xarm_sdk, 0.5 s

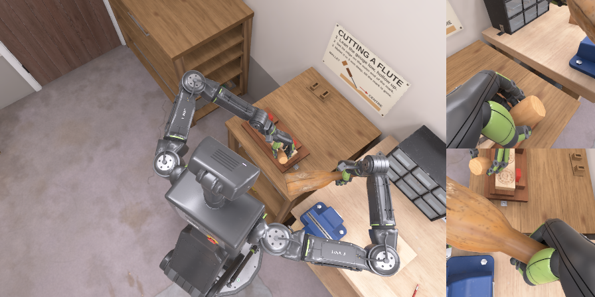R 403 -309 1069, -41 -14 -90, 66 63 -40, 0, tips 14 46 120, 21 43 123, 4 44 123, -12 47 122, -27 47 108. L 409 -64 989, -34 -30 -89, -69 72 3, 32, tips 9 -20 124, 22 -66 126, 4 -67 125, -13 -66 121, -27 -62 109. Base. Camera -173 -203 2278, 33 26 -91, 59 -81 -2
right.set_servo_cartesian([402.9, -308.9, 1069.3, -156.1, -9.4, 129.3])
right.set_gripper_position(0)
right.move_thumb(13.7, 46.0, 120.1)
right.move_index(20.8, 43.4, 122.8)
right.move_middle(4.2, 44.0, 123.3)
right.move_ring(-12.2, 46.6, 121.9)
right.move_little(-27.2, 47.0, 108.2)
left.set_servo_cartesian([409.3, -64.2, 989.4, 178.3, -26.8, -135.2])
left.set_gripper_position(283)
left.move_thumb(8.9, -19.8, 124.2)
left.move_index(21.8, -66.3, 125.9)
left.move_middle(4.3, -67.2, 125.1)
left.move_ring(-12.6, -65.6, 121.3)
left.move_little(-27.2, -62.4, 109.3)
base.move(0.0, 0.0, 0.0)

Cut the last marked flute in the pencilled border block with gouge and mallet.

right.set_servo_cartesian([402.9, -308.0, 1071.2, -156.1, -10.6, 129.3])
right.move_thumb(26.9, 79.9, 98.0)
right.move_index(16.9, 12.2, 99.3)
right.move_middle(5.5, 34.1, 116.9)
right.move_little(-27.2, 46.3, 108.6)
left.set_servo_cartesian([410.1, -65.5, 985.5, 177.0, -26.6, -132.6])
left.set_gripper_position(150)
left.move_thumb(16.9, -59.8, 110.2)
left.move_index(20.5, -44.4, 118.5)
left.move_middle(4.4, -56.0, 121.0)
left.move_ring(-12.0, -59.8, 119.1)
left.move_little(-27.2, -62.9, 109.3)
base.move(0.1, 0.1, 0.0)
